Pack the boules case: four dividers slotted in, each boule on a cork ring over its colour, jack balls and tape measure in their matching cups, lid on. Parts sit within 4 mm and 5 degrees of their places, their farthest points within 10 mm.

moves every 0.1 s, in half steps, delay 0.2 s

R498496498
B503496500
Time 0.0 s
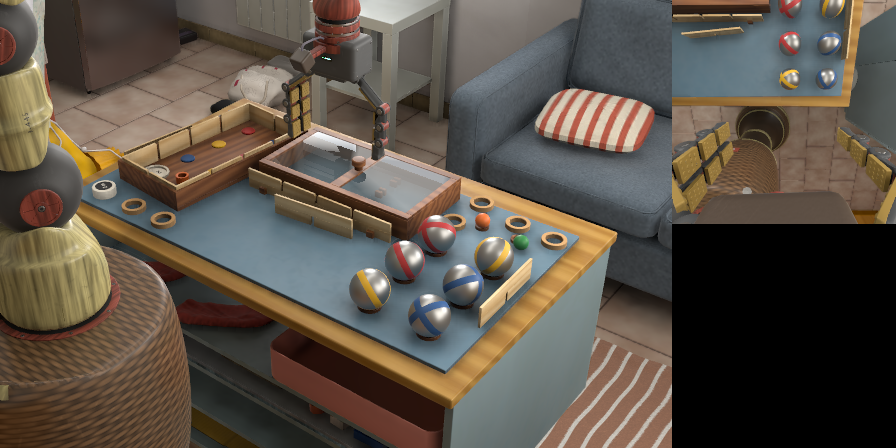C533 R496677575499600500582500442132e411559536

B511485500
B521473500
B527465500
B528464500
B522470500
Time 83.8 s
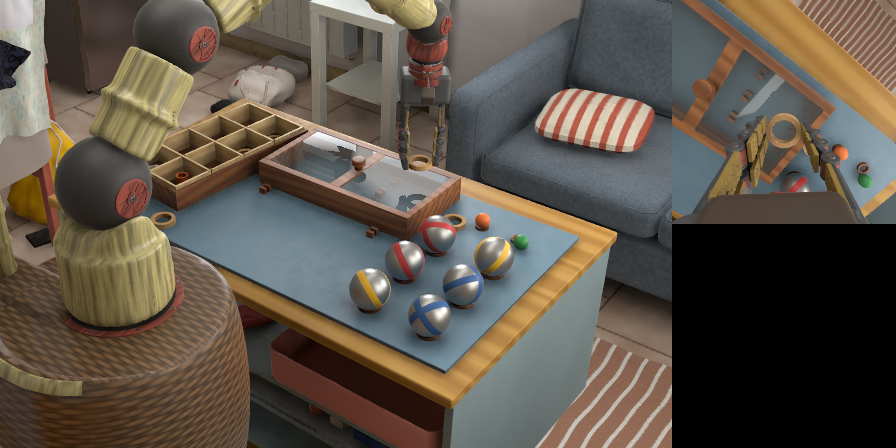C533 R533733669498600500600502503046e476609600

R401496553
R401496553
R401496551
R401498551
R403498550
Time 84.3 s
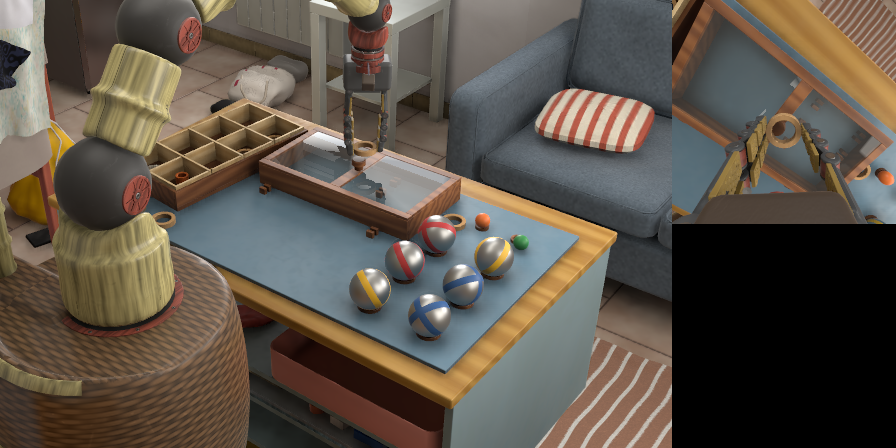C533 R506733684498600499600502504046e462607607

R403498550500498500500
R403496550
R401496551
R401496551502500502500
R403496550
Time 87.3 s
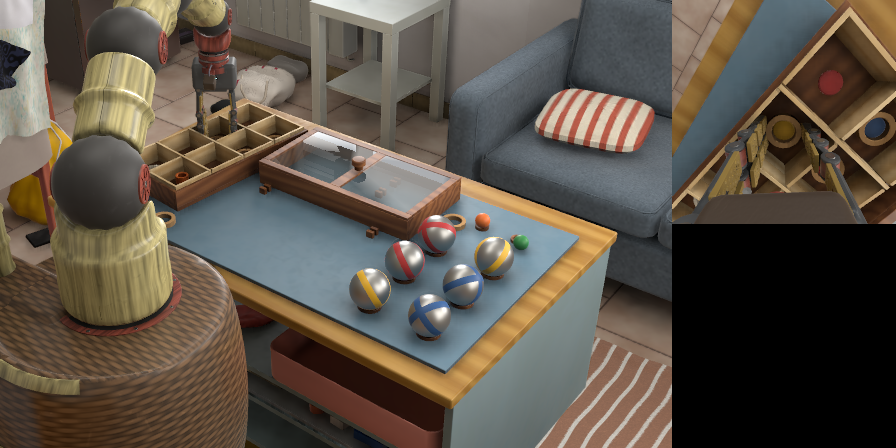C533 R429753727498600499600502503046e424633634

hold
R500496498
hold
hold
R504476497
R506452497
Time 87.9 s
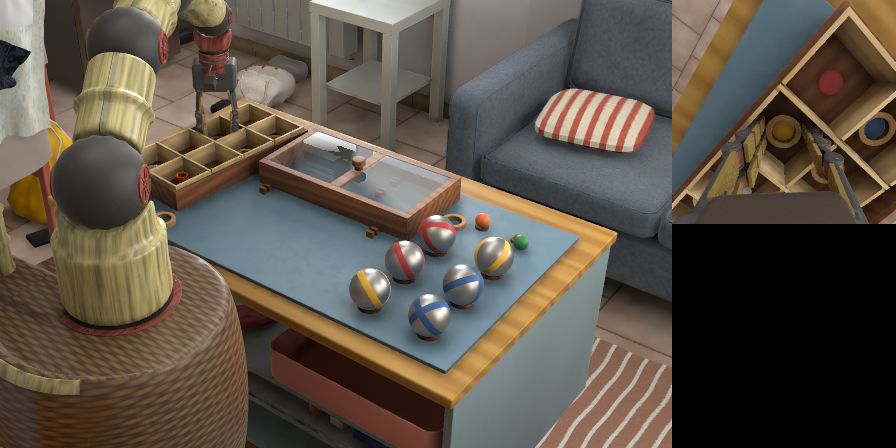C533 R429753727498600499600502503051e424633634

R504420497
R501400492
R493392483
R484404466500500500511
R468432440
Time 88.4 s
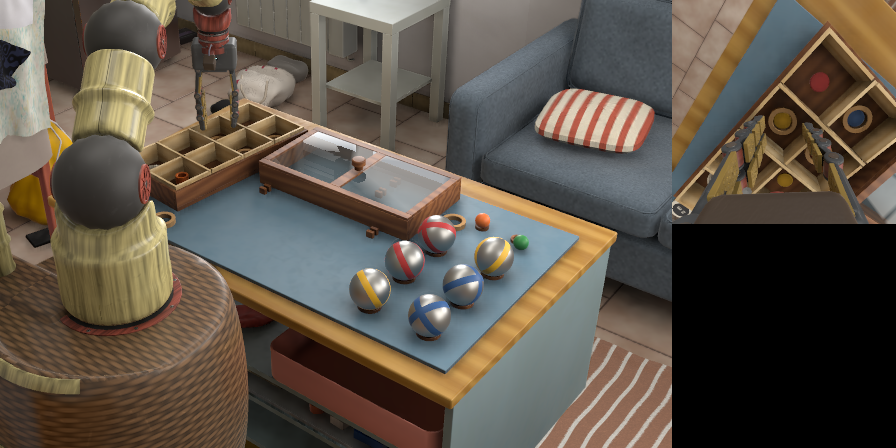C533 R430739727498600500600502503051e424624630

R454458416
R446472404
R443474402
R446476404
R446478404
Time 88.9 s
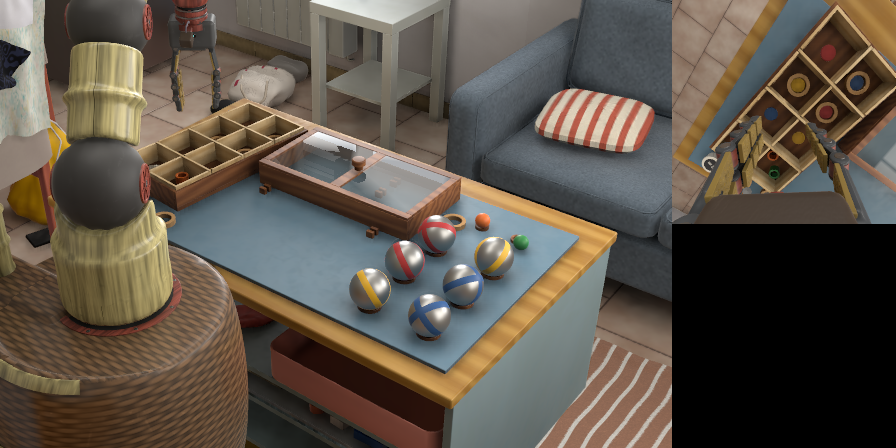C533 R420723710499600501600501503063e419602617

R447484401
R445492402
R446506404
R448524407
R454550418
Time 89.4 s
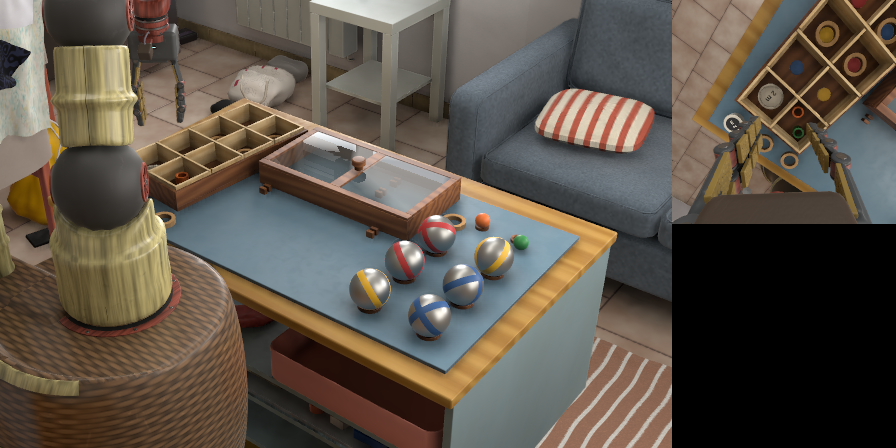C533 R406719685499600501600501503062e412587599

R463572435
R474590454
R483594468
R493580481
R498556490
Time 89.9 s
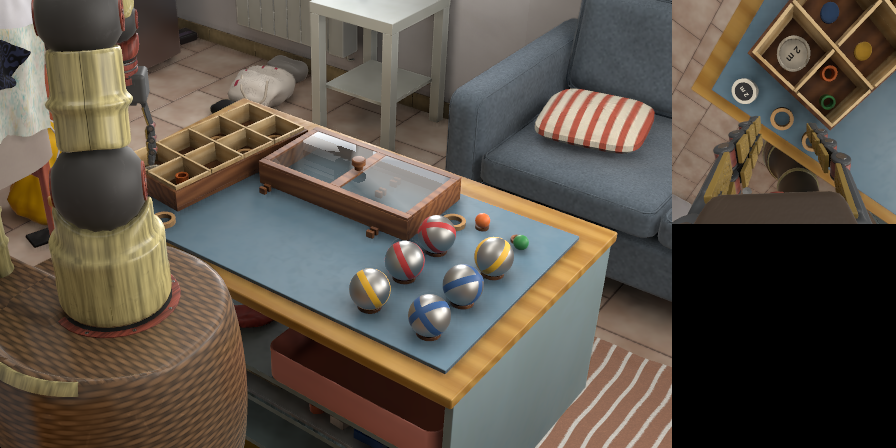C533 R394734666499600500600501503062e406587596

R499526494
R499504496
hold
R502496498500502500500
hold
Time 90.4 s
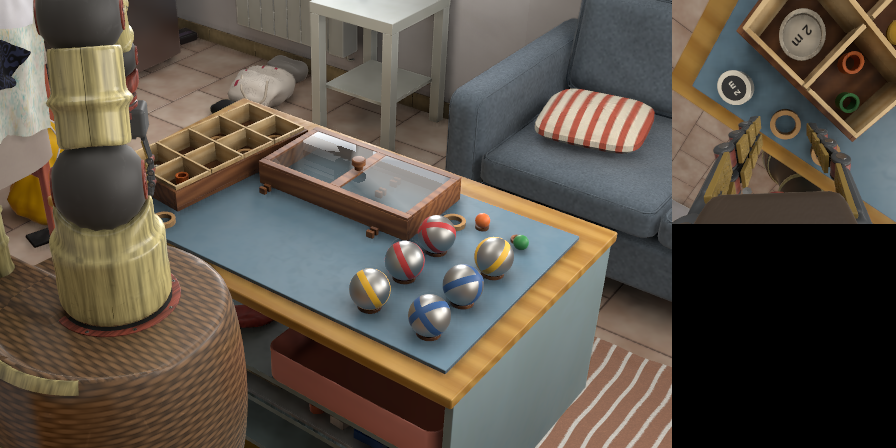C533 R393748664499600500600501503062e405594601

hold
R502512498
R504528497
R503532495
R502524498500500500480
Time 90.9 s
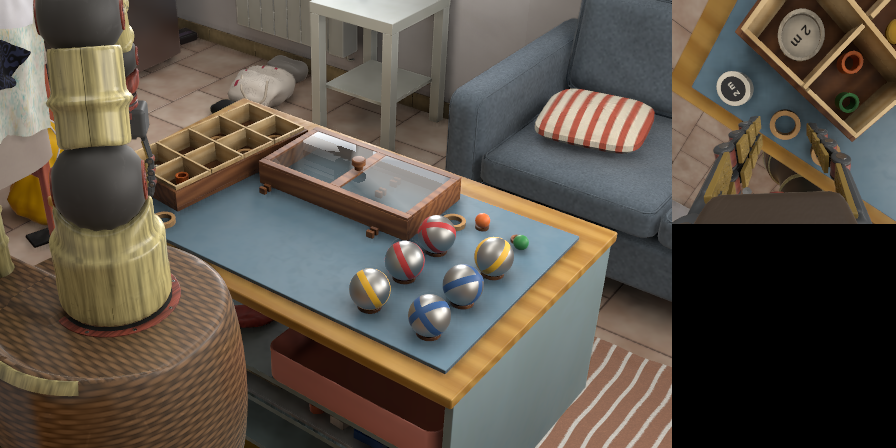C533 R393749664499600500600501502062e405595602

R500514498
R500504498
hold
R501496496
hold
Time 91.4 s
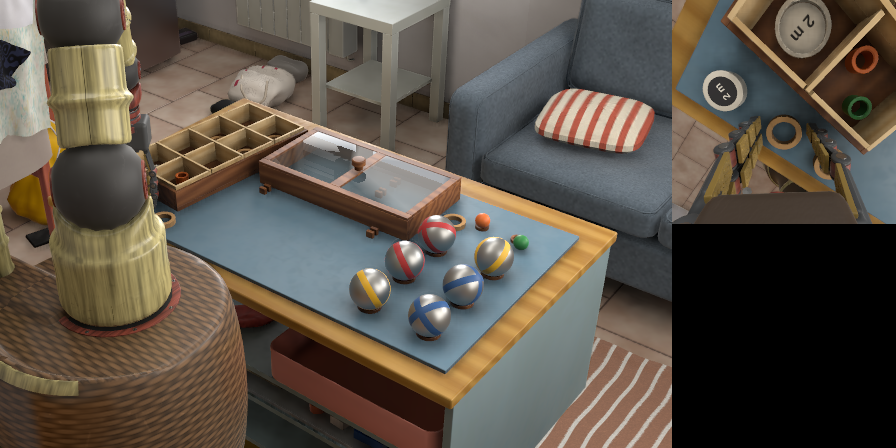C533 R393755664499600499600501502062e404599605

hold
hold
hold
R500478498500500500493
R500456498500500500504
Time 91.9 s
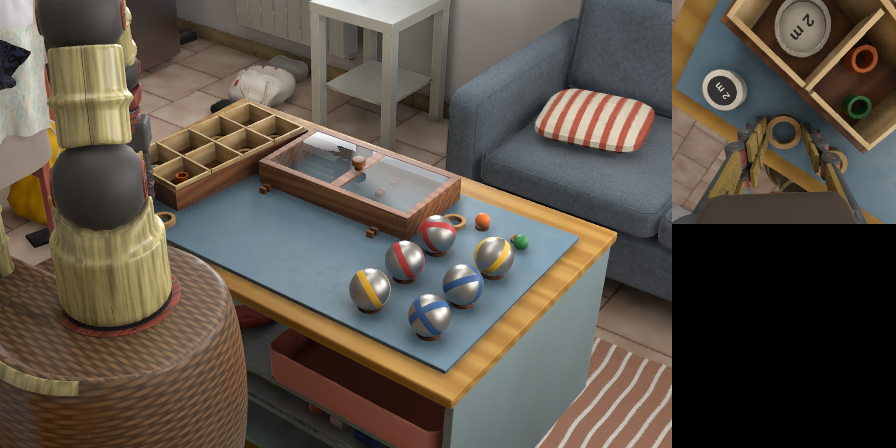C533 R394755663499600499600501502046e404599605

R503426506
R509412515500498500500
R521414541
R531432564
R536458583500498500500
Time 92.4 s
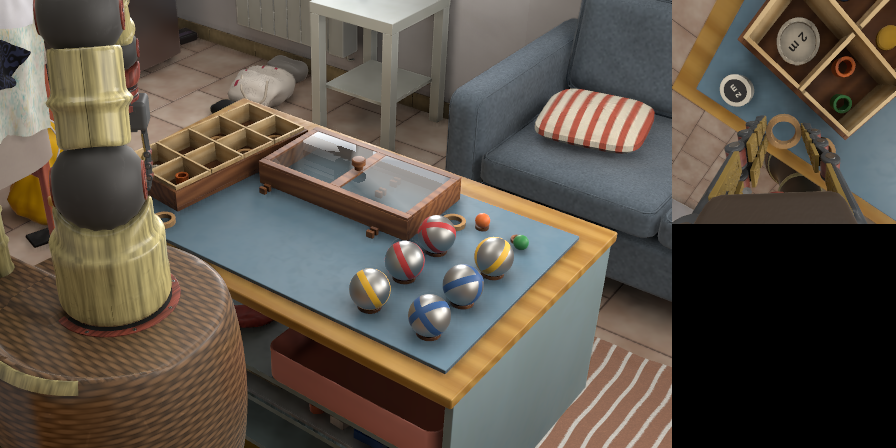C533 R394742665499600500600501503046e406591599

R539482591
R542500592
R543508592502498500500
R543510590
R541512589
